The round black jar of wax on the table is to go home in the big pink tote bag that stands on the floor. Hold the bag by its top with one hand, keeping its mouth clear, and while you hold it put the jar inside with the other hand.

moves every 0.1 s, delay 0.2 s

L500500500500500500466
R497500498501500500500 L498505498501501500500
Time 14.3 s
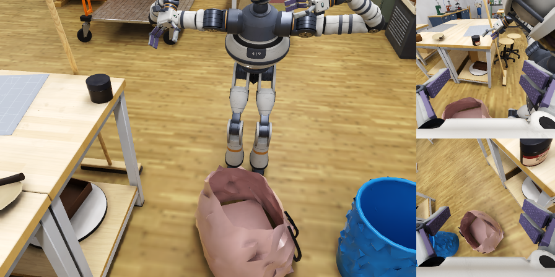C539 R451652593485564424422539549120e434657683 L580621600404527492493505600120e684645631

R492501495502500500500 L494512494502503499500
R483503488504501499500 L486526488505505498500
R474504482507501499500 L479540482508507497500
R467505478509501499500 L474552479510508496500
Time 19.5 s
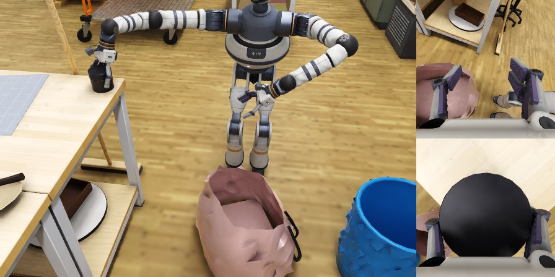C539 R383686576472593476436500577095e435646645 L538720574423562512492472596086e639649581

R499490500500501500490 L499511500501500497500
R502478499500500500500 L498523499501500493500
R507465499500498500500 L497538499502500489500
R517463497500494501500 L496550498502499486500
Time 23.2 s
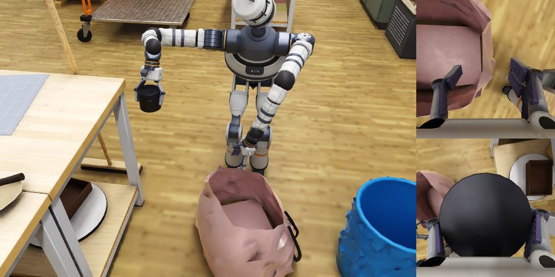C539 R434706568488591461405500530094e431670655 L536804575467594513477479595086e581689579

L499503501500500501500
L498507503499500502500
L496515505498499504500
L493524508498499507500
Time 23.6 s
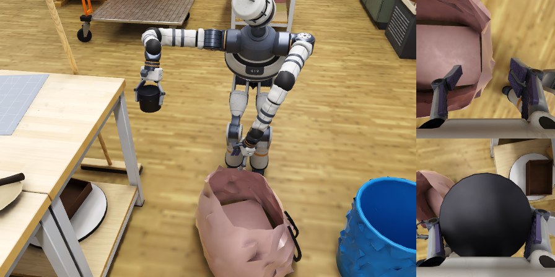C539 R434706568488591461405500530094e431670655 L536805576467593513477478595086e581689579

L493531508497498507500
L494534506497498505500
L493532504498498503500
L491527503
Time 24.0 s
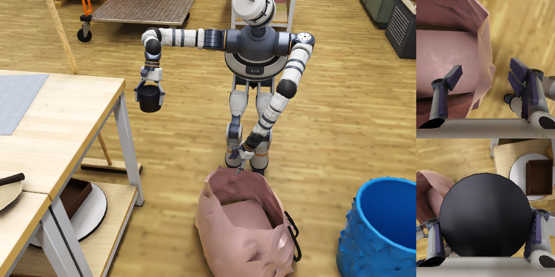C539 R434706568488591461405500530094e431670655 L533815578460591510477480595086e585700580

L490519502
L492512502499500500500
L494506501
hold
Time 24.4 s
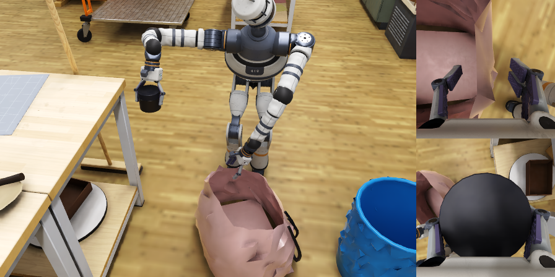C539 R434706568488591461405500530094e431670655 L530824579458590509477480595086e584712587

hold
hold
L500500500500500500460
L500500500500500500460
L500500500500500500460
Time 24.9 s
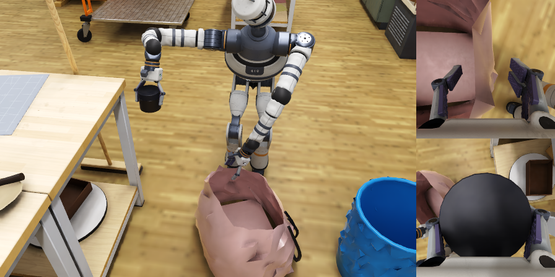C539 R434707568488591461405500530094e431670655 L529825580458590508477480595086e583714589

hold
hold
L500500501500500500460
L500500501500500500460
L500500500500500500465
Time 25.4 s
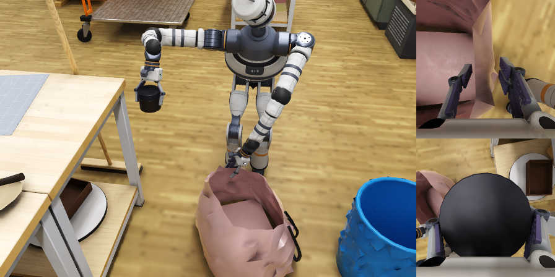C539 R434707568488591461405500530094e431670655 L529825580458590508477480595039e583714589

hold
hold
R502500500 L500498498
R507503497500498500500 L499491497496499499500
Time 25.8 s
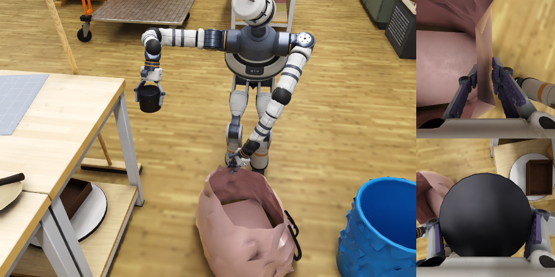C539 R434707568488591461405500530094e431670655 L529826580457590512477477595024e583715589

R515507493500495500500 L499482496497499499500
R527514488501492500500 L499469496497500499500
R537520485501490500500 L501456497497503499500
R543523483501488501500e503498478 L503450499497509500500
